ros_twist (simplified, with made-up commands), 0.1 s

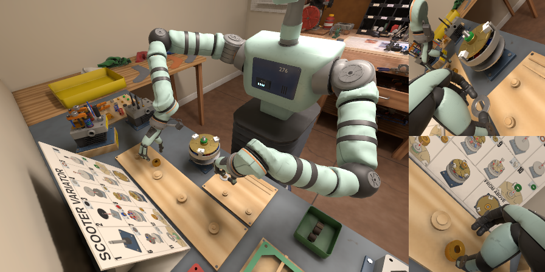R 567 -208 62, 0 0 -100, 100 -9 0, 45, tips 13 10 105, 20 69 106, 5 68 106. L 482 74 85, 0 0 -100, 0 100 0, 16, tips 14 -19 91, 14 -57 91, 5 -37 55. Base. Camera 770 292 580, -52 -54 -66, -70 71 -4

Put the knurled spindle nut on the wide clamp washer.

right_twist: {linear: {x: 0.000, y: 0.000, z: 0.000}, angular: {x: 0.00, y: 0.00, z: 0.00}}
right_gripper: {position: 0.046}
right_thumb: {thumb_x: 0.000, thumb_y: 0.000, thumb_z: 0.000}
right_index: {index_x: 0.000, index_y: 0.000, index_z: 0.000}
right_middle: {middle_x: 0.000, middle_y: 0.000, middle_z: 0.000}
left_twist: {linear: {x: -0.080, y: -0.162, z: 0.114}, angular: {x: 0.00, y: 0.00, z: 0.00}}
left_gripper: {position: 0.012}
left_thumb: {thumb_x: 0.000, thumb_y: 0.000, thumb_z: 0.000}
left_index: {index_x: 0.000, index_y: 0.000, index_z: 0.000}
left_middle: {middle_x: 0.000, middle_y: 0.000, middle_z: 0.000}
cmd_vel: {linear: {x: 0.000, y: 0.000}, angular: {z: 0.00}}
